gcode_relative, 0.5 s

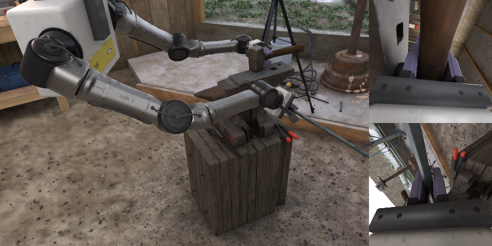R 723 86 777, 62 45 -64, -52 -38 -77, 13. L 656 424 832, 61 -79 -7, 6 -5 100, 37. Base. Camera 548 -928 1433, -18 80 -57, 98 15 -10

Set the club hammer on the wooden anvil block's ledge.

T1 G91 G1 X0.0 Y0.0 Z0.0 A0.0 B0.0 C0.0 S0.4
T2 G91 G1 X-7.4 Y-4.4 Z43.6 A-3.5 B4.6 C0.2 S0.0
